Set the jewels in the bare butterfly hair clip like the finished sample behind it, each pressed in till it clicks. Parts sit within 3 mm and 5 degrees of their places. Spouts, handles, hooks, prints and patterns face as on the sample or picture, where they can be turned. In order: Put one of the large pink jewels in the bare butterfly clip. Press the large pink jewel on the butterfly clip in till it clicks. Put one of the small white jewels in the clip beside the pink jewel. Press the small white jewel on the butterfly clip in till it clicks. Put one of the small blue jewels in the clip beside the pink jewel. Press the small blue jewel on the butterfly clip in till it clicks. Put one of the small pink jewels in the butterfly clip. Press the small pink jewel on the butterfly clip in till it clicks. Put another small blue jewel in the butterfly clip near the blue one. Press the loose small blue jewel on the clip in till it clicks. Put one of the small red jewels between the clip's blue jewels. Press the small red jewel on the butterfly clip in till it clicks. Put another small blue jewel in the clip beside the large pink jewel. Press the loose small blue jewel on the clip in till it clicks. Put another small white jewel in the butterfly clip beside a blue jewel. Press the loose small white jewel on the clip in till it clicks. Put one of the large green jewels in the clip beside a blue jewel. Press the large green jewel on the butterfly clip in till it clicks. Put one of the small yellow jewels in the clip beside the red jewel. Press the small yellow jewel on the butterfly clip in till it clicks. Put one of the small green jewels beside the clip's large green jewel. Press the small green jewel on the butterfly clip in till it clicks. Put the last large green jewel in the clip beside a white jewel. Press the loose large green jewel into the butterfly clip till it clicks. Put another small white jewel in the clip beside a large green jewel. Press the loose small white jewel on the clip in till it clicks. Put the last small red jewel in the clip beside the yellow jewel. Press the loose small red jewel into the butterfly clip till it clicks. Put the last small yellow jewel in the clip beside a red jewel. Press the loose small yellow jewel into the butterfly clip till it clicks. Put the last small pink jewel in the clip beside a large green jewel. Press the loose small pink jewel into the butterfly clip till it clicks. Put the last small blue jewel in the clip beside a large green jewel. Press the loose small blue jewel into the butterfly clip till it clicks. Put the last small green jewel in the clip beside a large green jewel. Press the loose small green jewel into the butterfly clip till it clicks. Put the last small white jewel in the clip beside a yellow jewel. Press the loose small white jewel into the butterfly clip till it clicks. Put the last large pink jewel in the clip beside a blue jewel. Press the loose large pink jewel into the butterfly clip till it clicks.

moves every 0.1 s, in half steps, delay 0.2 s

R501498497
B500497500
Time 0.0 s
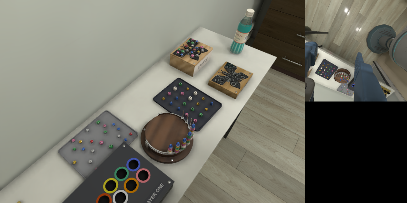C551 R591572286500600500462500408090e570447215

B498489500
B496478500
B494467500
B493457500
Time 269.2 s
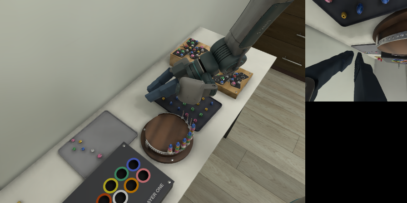C551 R496621352415551485512491401009e568502326

R408498446496500501500
R410500447
R410506445497502502500
R410512445
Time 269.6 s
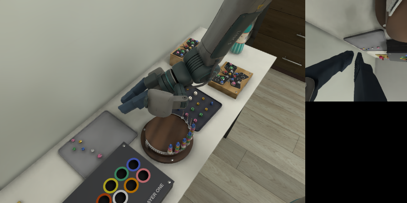C551 R477621341416551483512488401009e555502319

R412522448497500499500
R416528450497500499500
R431526457
R448522465498500501500
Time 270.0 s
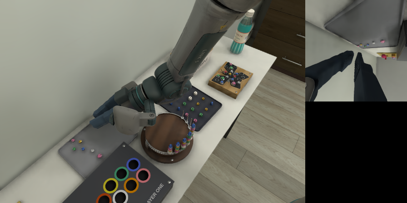C551 R458624330415550483512486402009e542506312

R468512481498500501500
R482508488
hold
R501500497
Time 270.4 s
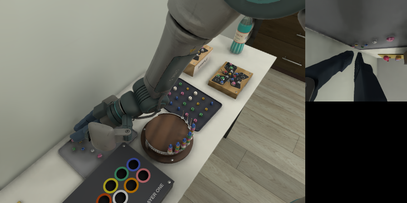C551 R446630323416550482512484402009e534512307

hold
hold
R497506499
R494516499
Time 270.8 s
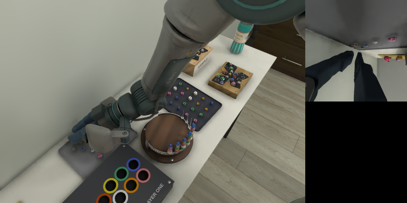C551 R445630323415550482512484402009e533513307

R494520499
R497514499
R500510500
R501508497
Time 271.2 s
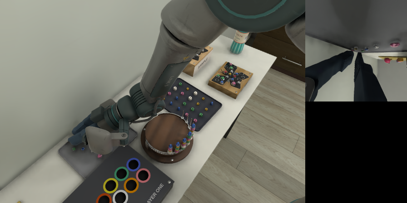C551 R444633323415550482512484402009e532516308

R501504497
R501500497
R500500500
R501500502
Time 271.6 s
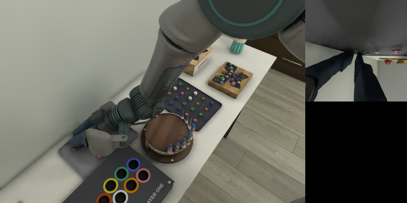C551 R444635323415550482512484402009e532518308

hold
hold
R500500500500502500503
R500500500500502500503
R500500500502500499503
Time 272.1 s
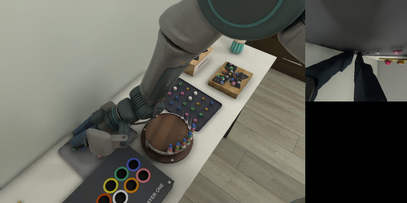C551 R444635323415550482512484402009e532518308

R500500500502500499496
hold
R500500500500500500500
hold
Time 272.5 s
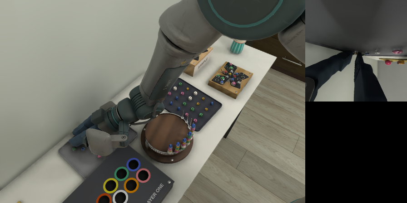C551 R443635323415550482512484402012e531518308

hold
hold
R502494499
R502488499500500500500
R503480498
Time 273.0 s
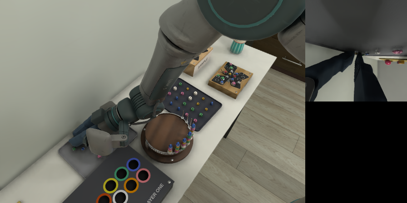C551 R443636323415550482512484402007e531518308

R505474497
R503480498
hold
hold
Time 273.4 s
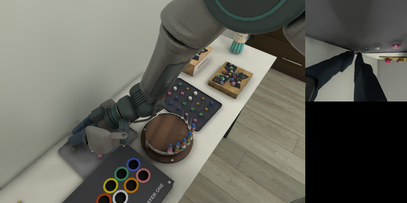C551 R444633323415550482512484402007e532515308

hold
R514482507
R529466519500502500500
R552452538501506502500
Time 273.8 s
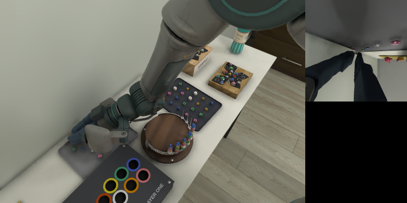C551 R444632323415550482512484402007e533515307

R571454551500508500500
R586462563500508500500
R592476566500508500500
R592488566500508500500
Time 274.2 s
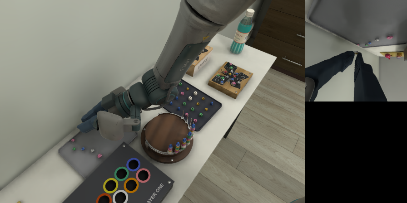C551 R453624330415550485508484402007e540507310

R593496563500508500500
R593498560500510500500
R593498560500510500500
R594498558500508500500
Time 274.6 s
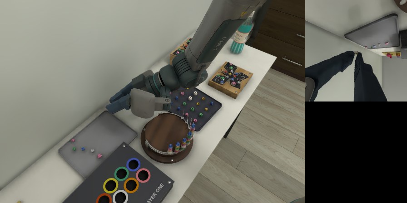C551 R472621344414550490503484401007e553503318

R594498555502508499500
R597498551502510499500
R597498548499510498500
R598498545499510498500
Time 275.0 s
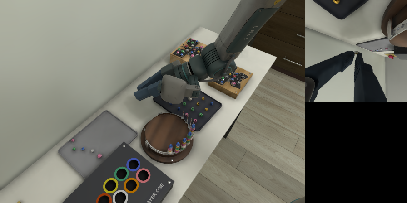C551 R492621357413549495496484401007e566502326

R597498544500508500500
R599498540502508499500
R599498537502510499500
R599496533500510500500
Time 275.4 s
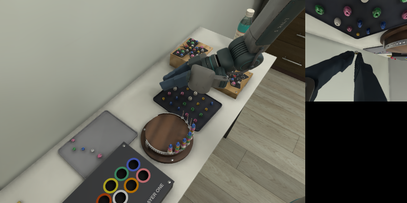C551 R510621366413550501490484402007e580502331

R600496531500510500500
R602498530500508500500
R602498526499508498500
R602498523499510498500
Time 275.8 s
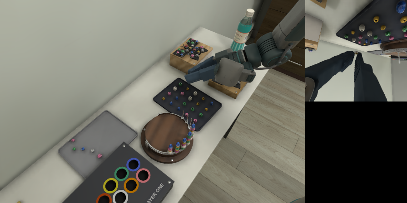C551 R533621375414550507483484403007e594501333

R601498522502510499500
R600500520502508499500
R597504519500508500500
R588506516500508500500
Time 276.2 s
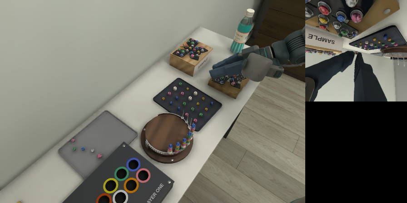C551 R552621380414550512477484404007e609502334

R571508513500506500500
R548506507499504498500
R528504503
R513502501502502499500
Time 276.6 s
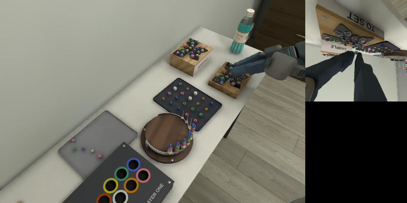C551 R572623384415550517472484405007e621504334

hold
R501498497
hold
R501498497
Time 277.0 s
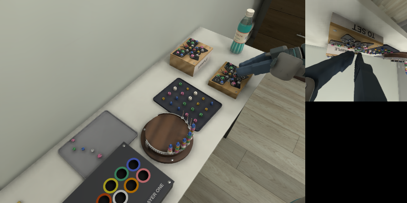C551 R576624385416550518470485406007e623505334

R501506497
R501516497
R501518497
R501514497
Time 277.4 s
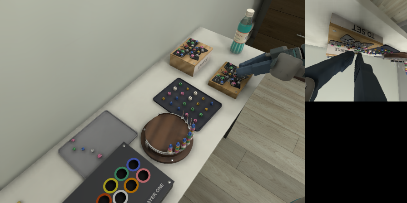C551 R576624385416550518470485406007e623505334

R501508497
R501504497
hold
R501498497
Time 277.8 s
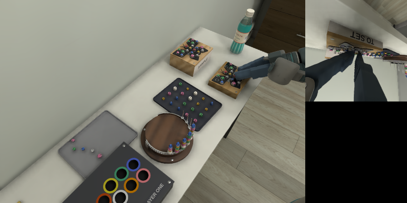C551 R576628385416550518470485406007e624508336

hold
hold
R502498499500500500504
hold
hold
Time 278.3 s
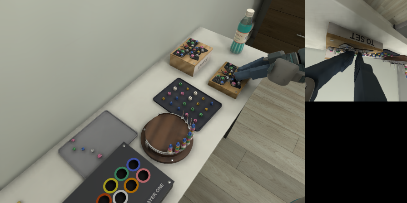C551 R576629385416550518470485406007e624508336

R501498497
hold
hold
hold
hold
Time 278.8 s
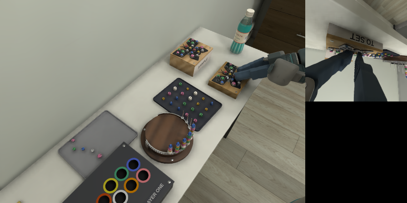C551 R576629385416550518470484406011e624509336

R502488496509500496500
R504478495518500495500
R512478499522500493500
R519488507520500494500
R517496508512500497500
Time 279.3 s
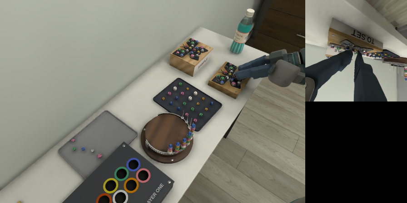C551 R577626384417551523470493405011e623506335

R507502503
R500506500
R499508498
R499512498
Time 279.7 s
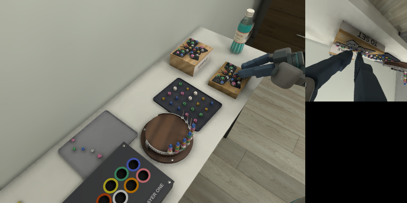C551 R579626386418551526470500405011e625505334

R499516498
R499516498
hold
hold
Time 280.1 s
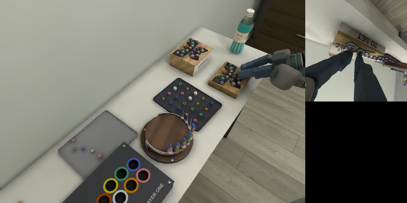C551 R579627386417550526470501405011e625507335

R501502497499500496489
R501488497
R501472497
R502456496
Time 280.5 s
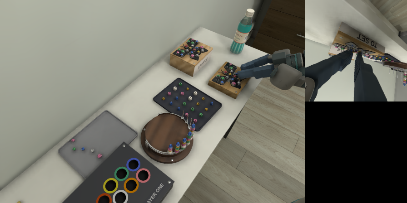C551 R579627386418550526470500405011e625507335

R502444496
R499436496
R488440493
R475452488
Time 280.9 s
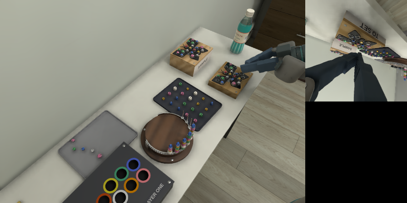C551 R579618386418552526470501405000e624500331

R452470479499500498500
R430482470498500497500
R412492462498498494500
R405496458498498494500
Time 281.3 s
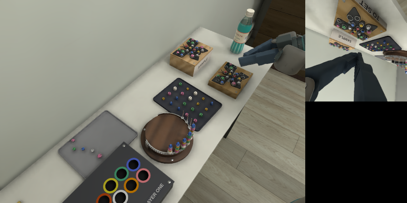C551 R574611384419552526470501405000e619491326

R403498456498498494500
R405498458499500496500
R405498458499500496500
R403496456497498495500
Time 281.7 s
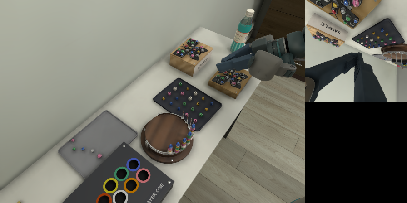C551 R552610375421557525471501404000e606486322

R402496457498498494500
R403498459498498494500
R405498458499500496500
R405496458498500497500
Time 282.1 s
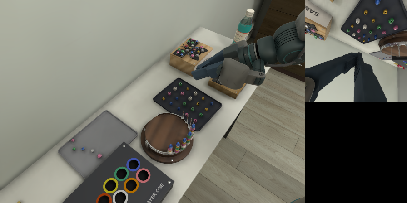C551 R532610366424560524471501404000e591483318

R403496456498498494500
R405496458498498494500
R405498458499498496500
R405498458499500496500
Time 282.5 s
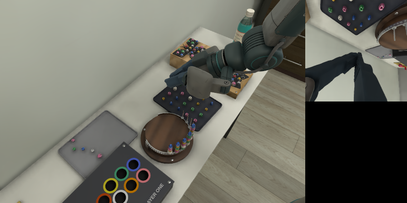C551 R511610358426564522472501404000e577481312

R403496459498500494500
R403496456498498494500
R405502458498498497500
R405510458498498497500
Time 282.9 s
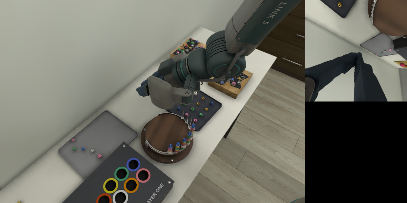C551 R494610351429567522472501404000e564481304

R405520458498500494500
R403528456498500494500
R403534456499498496500
R405538458499498496500
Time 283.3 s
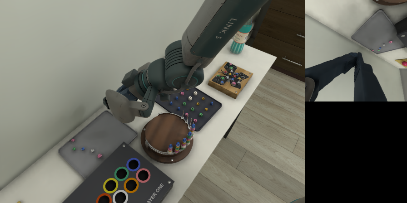C551 R471614341432571520472500404000e551484298

R407540459498498494500
R411540461
R425538466499500496500
R442536474
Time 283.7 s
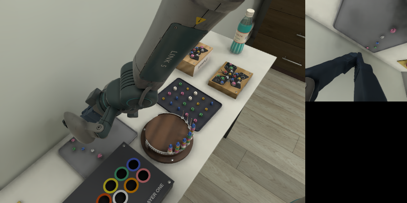C551 R451622332435574518473500404000e538493293

R462528482499500498500
R479524490
R492514496
R499508498
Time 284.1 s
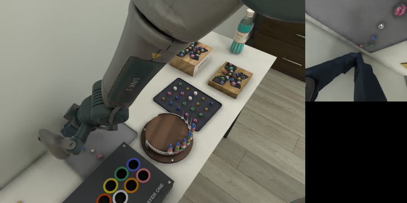C551 R440629328436575518473500404000e529502290

R502502499
hold
R502498499
hold
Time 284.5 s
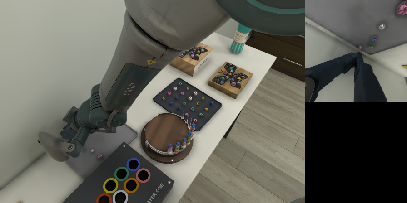C551 R438632327436575518473500404000e527504290

R502498499
R500504500
R498510501
R498512501
R498508501
R500504500
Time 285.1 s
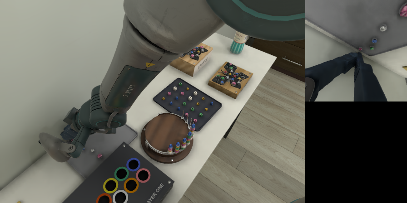C551 R438634328436575517473500404000e527506291

R500504500
R503502498
R508502497
R514498496
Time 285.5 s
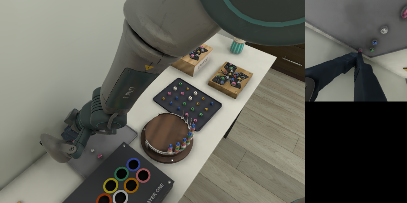C551 R438634328436575518473500404000e526507291

R522496493
R525496491
R526496492
R524498493
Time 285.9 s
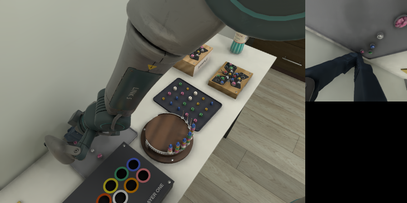C551 R441635327436575518473500404000e527506291

R523500492
R517498493
R509496496
R503492498
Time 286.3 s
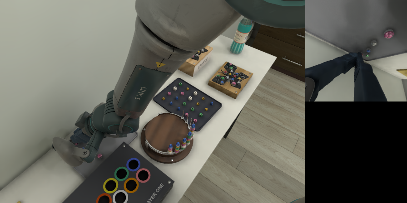C551 R445635326436575518473500404000e528504291

R499486498
R499480498501498502500
R501480497499496503500
R504482495498490508500
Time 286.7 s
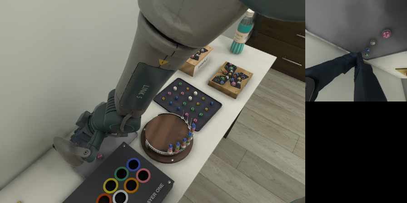C551 R446633326436575518473500404000e529502291

R503486493496482515500
R503492491493476522500
R504496488492472524500
R504496488491472526500
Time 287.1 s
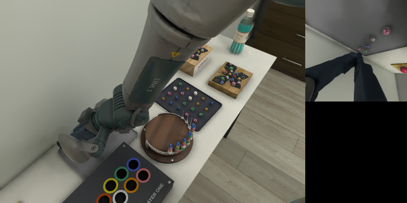C551 R446630325429570510482497402000e531501293

R504496488489472524500
R505498489487476521500
R504498492489480517500
R503498493493486512500
